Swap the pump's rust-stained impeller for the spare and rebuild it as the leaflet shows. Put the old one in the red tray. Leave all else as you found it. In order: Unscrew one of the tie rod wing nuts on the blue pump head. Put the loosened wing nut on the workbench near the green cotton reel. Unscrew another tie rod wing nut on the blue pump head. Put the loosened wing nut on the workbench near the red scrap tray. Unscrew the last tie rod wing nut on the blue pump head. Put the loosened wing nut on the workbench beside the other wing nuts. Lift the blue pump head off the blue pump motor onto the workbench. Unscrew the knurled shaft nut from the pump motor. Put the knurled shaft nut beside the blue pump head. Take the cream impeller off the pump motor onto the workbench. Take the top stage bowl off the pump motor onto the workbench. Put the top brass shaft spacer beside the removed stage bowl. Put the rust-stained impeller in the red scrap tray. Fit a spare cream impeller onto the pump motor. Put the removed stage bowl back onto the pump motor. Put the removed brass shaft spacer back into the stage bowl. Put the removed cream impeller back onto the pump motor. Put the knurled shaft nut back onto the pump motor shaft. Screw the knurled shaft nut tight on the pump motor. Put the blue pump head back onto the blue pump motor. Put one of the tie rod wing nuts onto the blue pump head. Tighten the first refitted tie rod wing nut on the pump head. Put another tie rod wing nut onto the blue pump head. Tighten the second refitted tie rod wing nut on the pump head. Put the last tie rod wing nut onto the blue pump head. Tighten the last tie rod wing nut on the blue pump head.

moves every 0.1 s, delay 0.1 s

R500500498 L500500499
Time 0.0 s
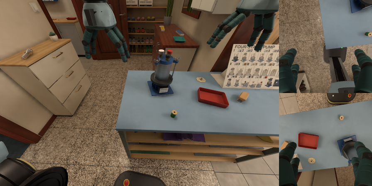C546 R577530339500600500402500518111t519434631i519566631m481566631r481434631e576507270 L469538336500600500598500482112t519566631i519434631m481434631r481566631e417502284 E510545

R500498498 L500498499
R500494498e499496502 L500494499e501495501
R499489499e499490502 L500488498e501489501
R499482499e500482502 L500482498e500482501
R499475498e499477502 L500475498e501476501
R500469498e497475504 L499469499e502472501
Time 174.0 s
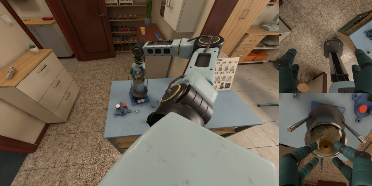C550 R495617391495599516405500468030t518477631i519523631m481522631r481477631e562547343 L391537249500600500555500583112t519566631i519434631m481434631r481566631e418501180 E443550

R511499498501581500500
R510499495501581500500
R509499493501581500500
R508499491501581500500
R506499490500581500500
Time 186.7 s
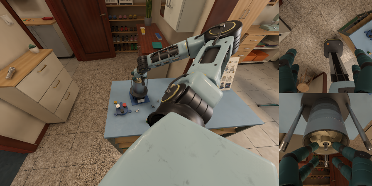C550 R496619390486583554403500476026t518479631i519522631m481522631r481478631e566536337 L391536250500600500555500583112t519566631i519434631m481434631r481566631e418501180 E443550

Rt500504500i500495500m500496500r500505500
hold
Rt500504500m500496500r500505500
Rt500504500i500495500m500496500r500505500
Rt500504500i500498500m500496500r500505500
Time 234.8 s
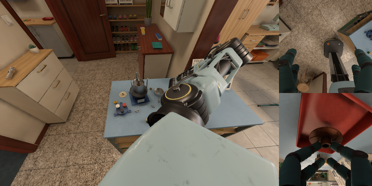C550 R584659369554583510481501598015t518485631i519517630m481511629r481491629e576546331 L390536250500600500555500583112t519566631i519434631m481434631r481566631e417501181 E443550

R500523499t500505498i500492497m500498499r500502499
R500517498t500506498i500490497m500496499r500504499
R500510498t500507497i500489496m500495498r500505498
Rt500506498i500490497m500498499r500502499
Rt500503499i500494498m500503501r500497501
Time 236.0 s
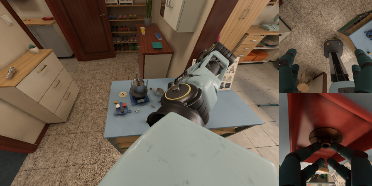C550 R584668369554584510480501598016t518484631i519517631m481510629r481491629e571552336 L390536250500600500555500583112t519566631i519434631m481434631r481566631e417501180 E443550

Rt500495500i500505500m500505500r500495500
Ri500503500m500506501r500493501
Ri500501500m500506501r500493501
Rm500506501r500493501
R500495499r500495501
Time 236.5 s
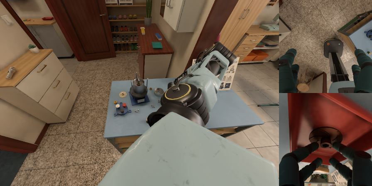C550 R584668369554584510480501598026t518479631i519522631m481516630r481485629e571552336 L390536250500600500555500583112t519566631i519434631m481434631r481566631e417501180 E443550

R500485499m500503501r500496501
R500474502501495500500
R501464510501484500500
R501461523501472500500e519476476
R501466542501461500500e514481481
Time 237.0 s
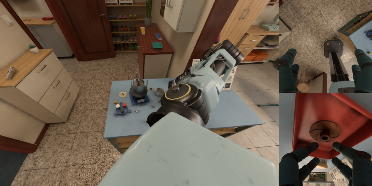C550 R583661370553584513476500597026t518479631i519522631m481521631r481479631e574548333 L390536250500600500555500583112t519566631i519434631m481434631r481566631e417501180 E443550

R500475558501454500500e507487489
R500487570501450500500e499496500
R500496576501447499500
R500503577501446499500
R499507572501449499500
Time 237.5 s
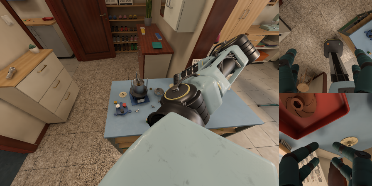C550 R583653392537584541426500568026t518479631i519522631m481521631r481479631e577543330 L390536250500600500555500583112t519566631i519434631m481434631r481566631e417501181 E443550

R499509562501457500500
R498508553502464500500
R498509545502472500500
R498512537502481500500
R500514526
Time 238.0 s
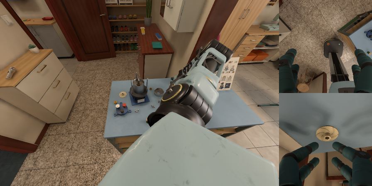C550 R582657419508583556401500514026t518479631i519522631m481521631r481479631e565553341 L390536249500600500555500583112t519566631i519434631m481434631r481566631e417501180 E443550

hold
R502506506500500500500
hold
hold
hold
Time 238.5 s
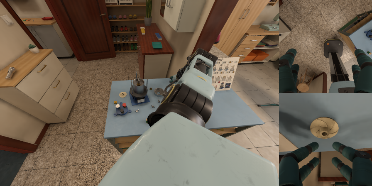C550 R582660424505583556400500509026t518479631i519522631m481521631r481479631e562559342 L390536249500600500555500583112t519566631i519434631m481434631r481566631e417501180 E443550

hold
hold
R501510499500499500500
R502520500500498500500
R502524499
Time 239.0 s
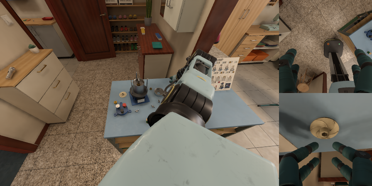C550 R582662424505583556400500509026t518479631i519522631m481521631r481479631e562560343 L390536249500600500555500583112t519566631i519434631m481434631r481566631e417501180 E443550

R501522499
R501514498
hold
hold
Rt500505500i500496500m500495500r500504500
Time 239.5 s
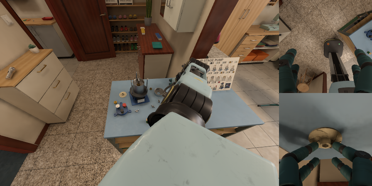C550 R583669424504583556400500507026t518479631i519522631m481521631r481479631e560570342 L390536249500600500555500583112t519566631i519434631m481434631r481566631e417501180 E443550

hold
Rt500505500i500496500r500504500
Rt500505500i500496500m500495500r500504500
Ri500496500r500504500
Rt501500500i500501500r500504500
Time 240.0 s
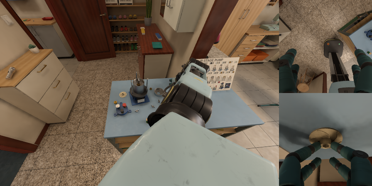C550 R583669424504583556400500507017t518485632i519518631m481514631r481484631e560570342 L390536249500600500555500583112t519566631i519434631m481434631r481566631e417501180 E443550

Rt500503499i500496499m500497499r500502499
Rt500506497i500491496m500493497r500506497
Rt500510496i500486495m500489495r500510496
hold
R500499499t500507498i500489497m500496499r500504499
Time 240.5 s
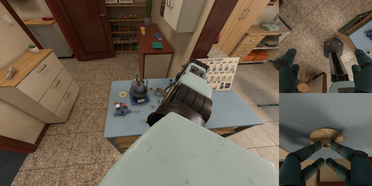C550 R583669424504583556400500507014t518486631i519517631m481506628r481493628e560570342 L390536249500600500555500583112t519566631i519434631m481434631r481566631e417501180 E443550

Rt500506498i500490497m500499500r500501500
Rt500504499i500494498m500504501r500496501
Rm500503501
hold
hold
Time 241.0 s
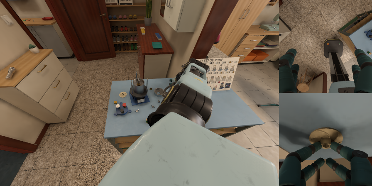C550 R583669424504583556400500507015t518485631i519517631m481509629r481489629e560570342 L390536249500600500555500583112t519566631i519434631m481434631r481566631e417501180 E443550

Ri500493498m500499500r500501500
Ri500492498
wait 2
R500493499
R500485499
R495468497500499500500
R489453494500497500500
R477442488500495500500t500506498i500492497r500501499
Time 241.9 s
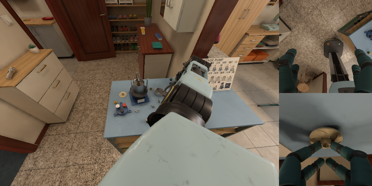C550 R582665424504583556400500507015t518485631i519517631m481508629r481490629e561565342 L390536249500600500555500583112t519566631i519434631m481434631r481566631e417501180 E443550

R465436483500494501500t500507498i500490497m500498499r500503499
R455435479500493501500t500508497i500488495m500496498r500504498
R448436477499492501500t500509497i500486495m500495498r500505498
R444439476499492501500t500510496i500485494m500494497r500506498
R441442475499492500500i500483493m500493497r500507497
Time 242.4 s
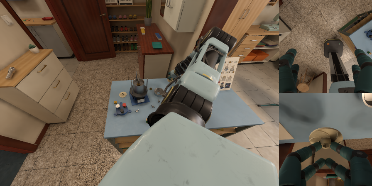C550 R570642419501583556400500501014t518486631i519517631m481506628r481492628e564538339 L390536249500600500555500583112t519566631i519434631m481434631r481566631e417501180 E443550

R439444475499492500500t500510496
R438446474500492500500
R436448473499492501500
R437452473499492501500
R446461476499493501500
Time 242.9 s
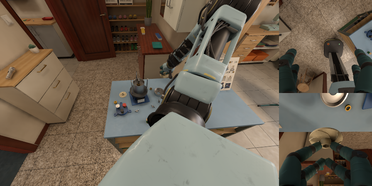C550 R544618409495583556400500490014t518486631i519516631m481505628r481493628e550510331 L390536249500600500555500583112t519566631i519434631m481434631r481566631e418501180 E443550

R457471480
R466478485500496500500
R471481488500496501500e488485488
R470481488e503490487
R460477483500496501500t500507497i501488495m500499499r500501499e517493484
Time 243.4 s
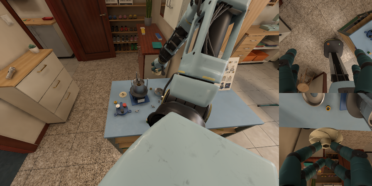C550 R529608403491583555401500484014t518486631i519516631m481505628r481493628e543502326 L391536250500600500555500583112t519566631i519434631m481434631r481566631e418501180 E443550

R447474475499494500500t500504499i501492497m500503501r500497501e527498484
R436477469498493500500e531507491
R432484468498493500500t500506498i501491497m500499500r500500501e531518504
R439500472499494500500t500507497i501489496m500497499r500503499e527530520
R451515479t500508497i501487495m500496498r500505498e518536530
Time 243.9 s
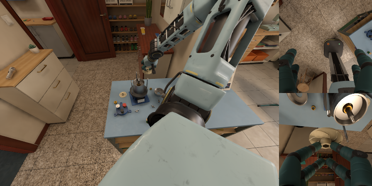C550 R509600395488583554402500478015t518485631i519517631m481507628r481491629e551502322 L391537250500600500555500583112t519566631i519434631m481434631r481566631e418501181 E443550

R468526487t500509497i501486495m500495498r500505498
R483530493t500505498i501491497m500501500r500499500
R493523496i501491497
Rt500504499i501492498m500502501r500498501
hold
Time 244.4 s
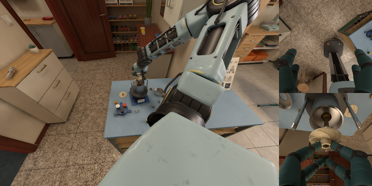C550 R496609390486583554403500475015t518485631i519517631m481507628r481491628e556514332 L391537250500600500555500583112t519566631i519434631m481434631r481566631e418501180 E443550

Ri501492497
Ri501492497
hold
R500500499
R500504499
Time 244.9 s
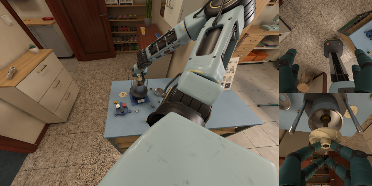C550 R496610390486583554403500475015t518485631i519516631m481508629r481490629e556515333 L391537250500600500555500583112t519566631i519434631m481434631r481566631e418501180 E443550

R501508499
R501512499
R501514499
R500515498
R500514498
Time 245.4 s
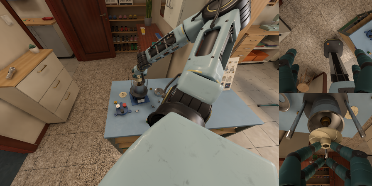C550 R496613390486583554403500475015t518485631i519516631m481508629r481490629e556518335 L391537250500600500555500583112t519566631i519434631m481434631r481566631e418501180 E443550

R500510498
hold
hold
hold
hold
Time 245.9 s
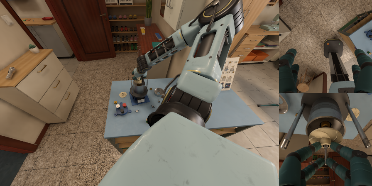C550 R496617390486583554403500475015t518485631i519516631m481508629r481490629e556521337 L391537250500600500555500583112t519566631i519434631m481434631r481566631e418501180 E443550

R501508499
R501516499
R501521499
R501520499
R501516499
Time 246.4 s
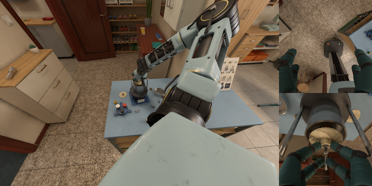C550 R496622390486583554403500475015t518485631i519517631m481508629r481490629e557526339 L391537250500600500555500583112t519566631i519434631m481434631r481566631e418501180 E443550

R501513499
hold
hold
hold
hold
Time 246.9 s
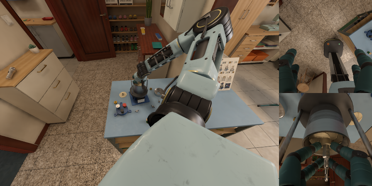C550 R496626390486583554403500475015t518485631i519517631m481508629r481490629e557529341 L391537250500600500555500583112t519566631i519434631m481434631r481566631e418501180 E443550

hold
Re504505500
Re512514499
Re518523498
Re519527498
Re520529497
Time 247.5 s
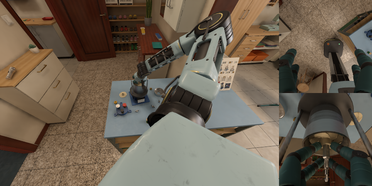C550 R496626390486583554403500475015t518485631i519517631m481508629r481490629e560532340 L391537250500600500555500583112t519566631i519434631m481434631r481566631e418501180 E443550

Re517526497
Re514525497
R500500498i501491497e512523497
Re510521497
Ri501491497e507520498
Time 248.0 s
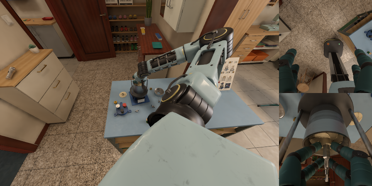C550 R496626390486583554403500475015t518486631i519517631m481508629r481490629e567543339 L391536250500600500555500583112t519566631i519434631m481434631r481566631e418501180 E443550

Ri501491497e506517498
Ri501490496m500499499r500501499
Ri501491497m500500499
Ri501491497
Rt500505498i501491497
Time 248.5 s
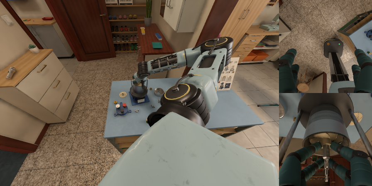C550 R496626390486583554403500475015t518486631i519517631m481507628r481491628e569547338 L391536250500600500555500583112t519566631i519434631m481434631r481566631e418501180 E443550

Ri501492498m500501501r500499501
Rt500504499i501492498
R500499499i501492498
Rt500502500i501495499
Rt500501500i500500499m500499500r500501500
Rt500498500i500502500m500501500r500499500
R500500499t500496500i500504500m500504500r500496500
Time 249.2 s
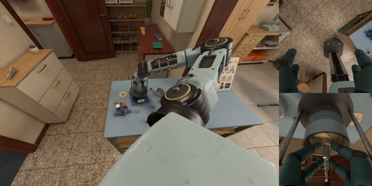C550 R496626390486583554403500475017t518485632i519518631m481508629r481491629e569547338 L391536250500600500555500583112t519566631i519434631m481434631r481566631e418501180 E443550

Rt500494499i500506500m500508500r500493500
Rt500494499m500509501r500492501
Rt500495500i500505500m500508502r500492502
Rt500496500m500506502
R501494499i500503500m500504501r500496501
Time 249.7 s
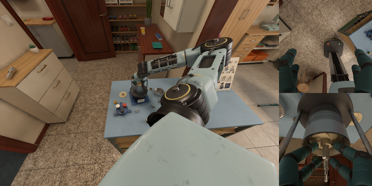C550 R496626390486583554403500475029t518478631i519523631m481518630r481482630e569547338 L391537250500600500555500583112t519566631i519434631m481434631r481566631e418501180 E443550

R501483499
R502469499m500502500
R503456498499499500500t501500500i500499500m500499500r500502500
R512450500497499499500t500498500i500499500m500500501r500501500e515489484
R527450503493499498500t500488502i500510502m500512502r500488502
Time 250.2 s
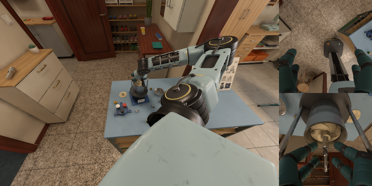C550 R496617390486583554403500475031t519477631i519524631m481521631r481480631e572544334 L391537249500600500555500583112t519566631i519434631m481434631r481566631e418501180 E443550

R545457507490500497500t500475501i500524501m500527501r500472501
R561466510487500497500t500473500i500528500m500531500r500468500
R571480511485500497500t500481499
R575497512484500496500
R572518511484501496500m500505499r500495499
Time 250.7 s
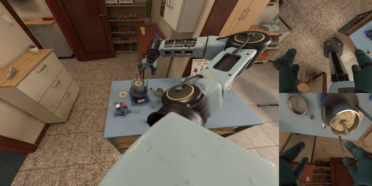C550 R516604393489591541403500474087t519448632i519551632m481551632r481449632e581537323 L391537250500600500555500583112t519566631i519434631m481434631r481566631e418501180 E443550

R563538510484501496500e502504499
R552555508484501496500e495512512
R541566506484501495500
R531574505484500495500
R522578503484500494500
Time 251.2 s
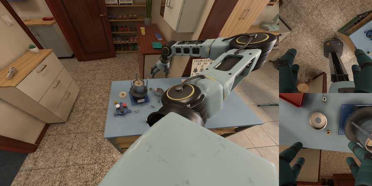C550 R536619397493597522403499475091t519446631i519553631m481554631r481446631e580540324 L390537250500600500555500583112t519566631i519434631m481434631r481566631e417501181 E443550

R516579502486500495500
R510578501488501495500
R507570500491501496500
R504558499
R502542499
